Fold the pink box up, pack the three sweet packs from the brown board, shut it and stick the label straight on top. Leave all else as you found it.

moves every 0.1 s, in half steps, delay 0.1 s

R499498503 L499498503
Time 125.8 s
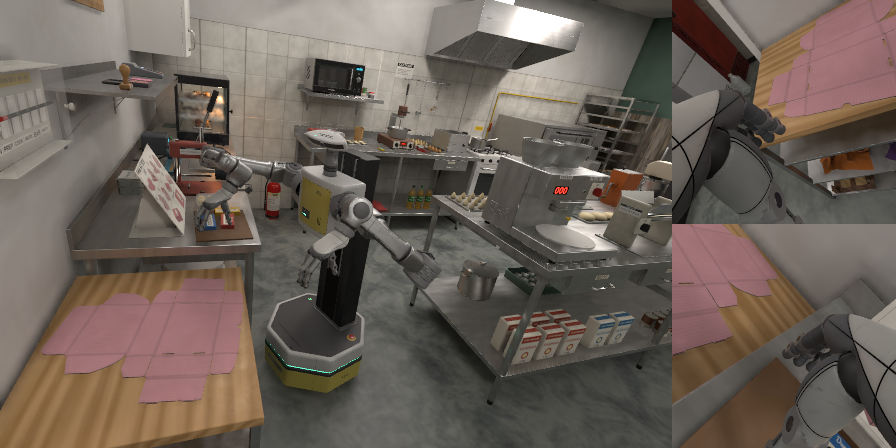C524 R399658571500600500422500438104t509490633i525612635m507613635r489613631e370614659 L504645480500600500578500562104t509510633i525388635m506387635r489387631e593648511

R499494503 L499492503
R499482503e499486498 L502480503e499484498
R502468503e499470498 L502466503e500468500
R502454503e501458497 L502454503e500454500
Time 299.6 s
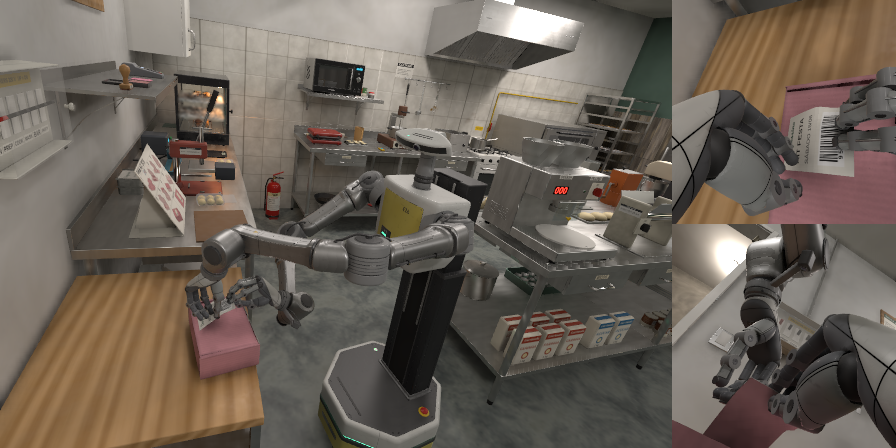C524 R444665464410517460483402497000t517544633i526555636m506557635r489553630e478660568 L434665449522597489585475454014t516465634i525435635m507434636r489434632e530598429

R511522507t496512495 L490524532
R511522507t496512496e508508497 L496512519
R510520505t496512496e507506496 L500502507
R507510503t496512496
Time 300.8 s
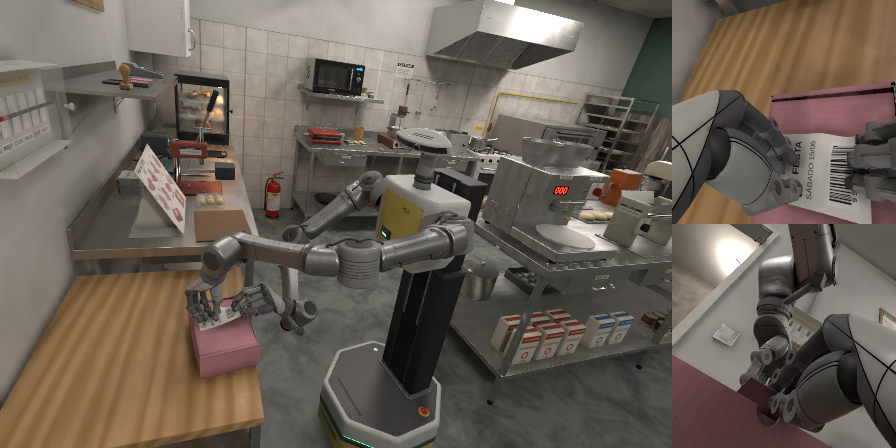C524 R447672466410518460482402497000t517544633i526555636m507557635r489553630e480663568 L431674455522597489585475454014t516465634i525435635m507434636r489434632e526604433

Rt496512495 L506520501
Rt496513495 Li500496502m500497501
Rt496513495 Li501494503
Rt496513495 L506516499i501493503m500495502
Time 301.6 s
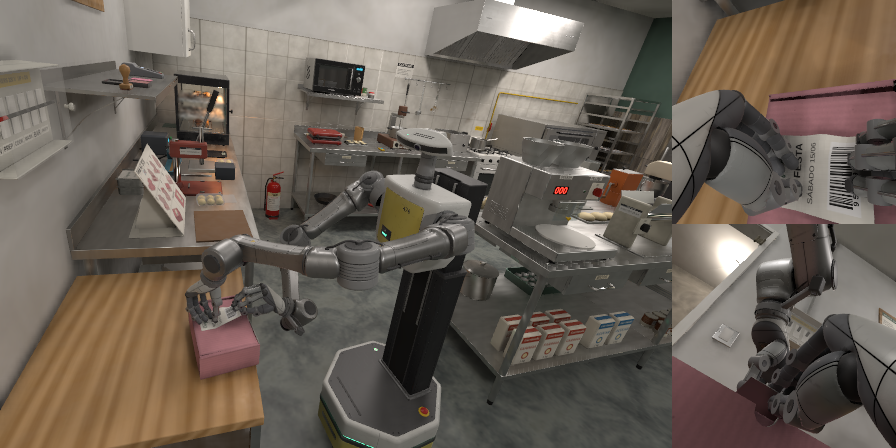C524 R447672466410517460482402497000t517544633i526555636m507557635r489553630e480663568 L430675456521597489586477454010t516465634i524440634m506437634r489434632e526605434

R500488500503500501500t500499500i500501500m500501500 Li502487503
R500486500r500501500 Li502486503m501492503
R500486500504498500500t500502499i499500500m500500499r500501500 Li502486504
R503488501507496493500t500502499m501500500 Li502485504m500492504
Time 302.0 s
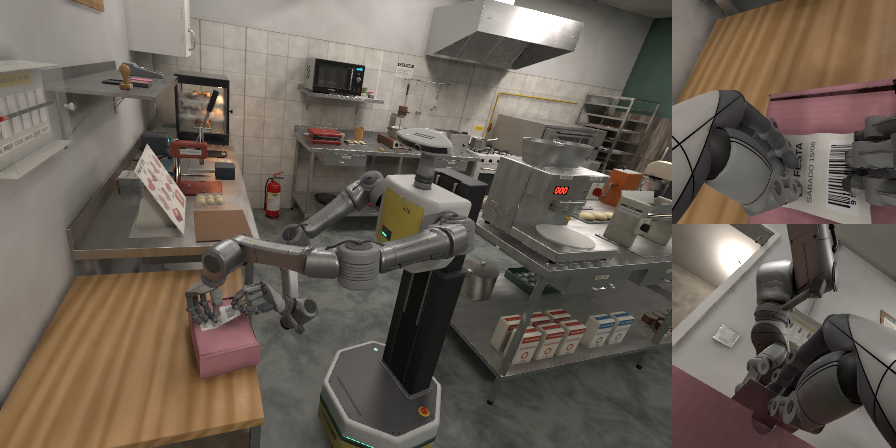C524 R447670466410518460483402496000t517541634i526555636m507557635r489553630e479663569 L431675456521597489586476454011t516465634i524438634m507436634r489434632e526605434

R506492501509496485500t500501499i500503500m500503500r500503500 Li502484504
R510494501513494475500t500497499i500507500m500508501r500507500 Lm500492504
R511494503517494470500t499493498i501516501m500511500r500508500e484488524 Li502483504m500491504
R508494502518496468500t499494498i500510500m500508500r500510500e485486517 Li502482504
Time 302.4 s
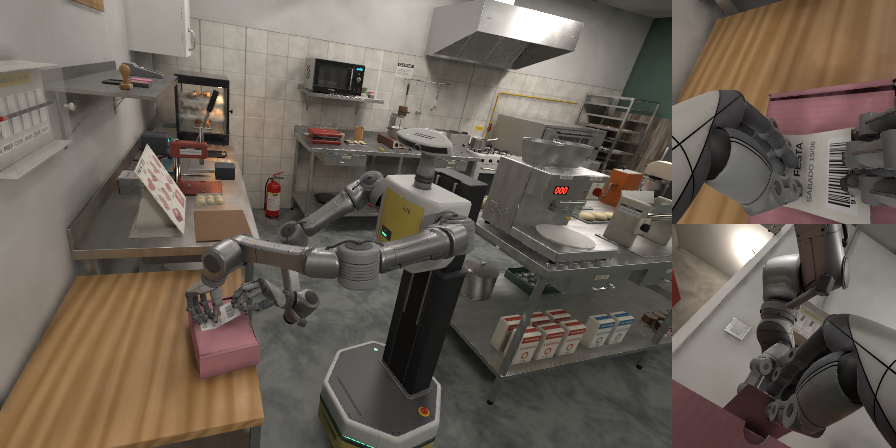C524 R447670465415533459470406486012t516533635i525560636m507563635r489558630e476660573 L431675456521597489586476454011t516464634i524438634m506436634r489434632e526605434

R508492502516498466500t500497498r500509501 Li502481504
R509492504516500466500t500499499 Li502480504m501490505
R509492504518500465500
R508492502518500465500e493486500 Li503481504
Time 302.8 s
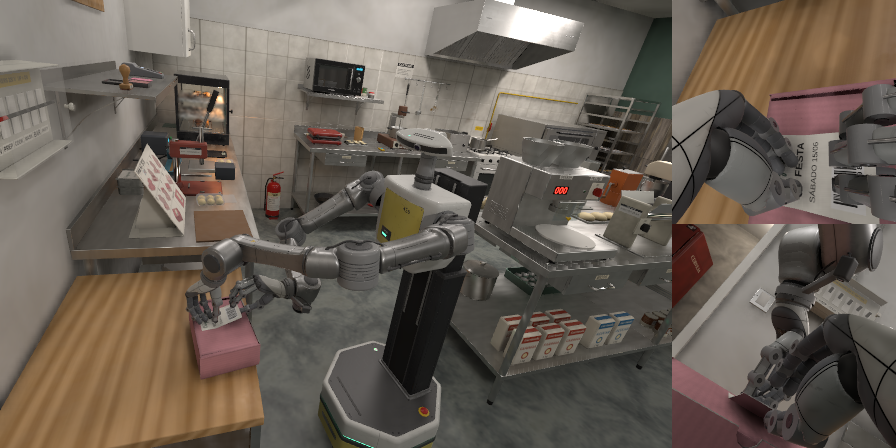C524 R447670465424554463452416477024t515528633i525568636m507568635r489568631e475659575 L431674456521597489586476454013t516464634i524436635m506435635r489434632e526605434

R507492500518498465500t500500499e491484496
R507494500518498465500t500499500e491484494 Lm500490504
R507496503516500469500t500500501 Li503481504
R498500501509502480500t500502501
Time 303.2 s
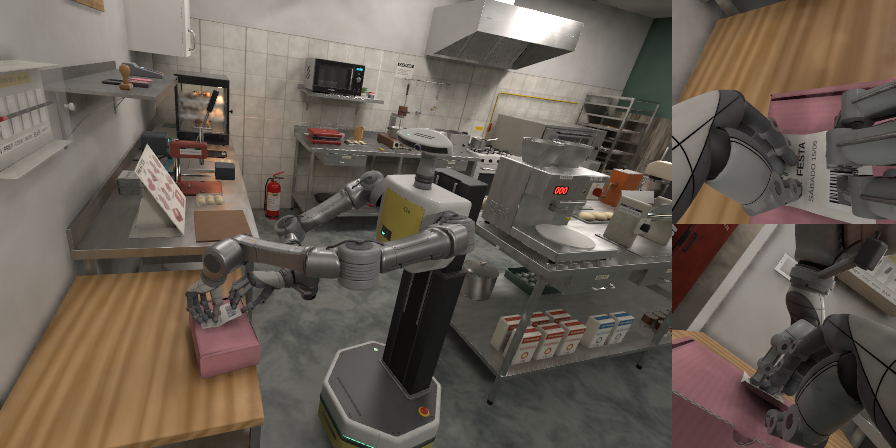C524 R449670466441575470433434466023t515529633i525568636m507568635r489569631e473656574 L431674456521597489586477454014t516464634i525435636m507434636r489434632e526605434

Rt500503501 Li503482503
R498500501500500500500t500503501 Lm500492503
R500500500t500502500
Li503481502m500493503
